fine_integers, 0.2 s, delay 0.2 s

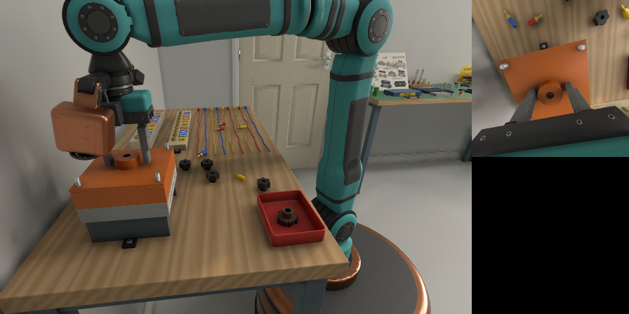R 539 340 135, 0 0 -100, -96 -26 0, 58. Camera 273 731 349, 14 -88 -45, -99 -15 -1
53902,34016,13477,24959,-19061,32,5780

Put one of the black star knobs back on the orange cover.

53447,33727,17114,24972,-19057,28,5780
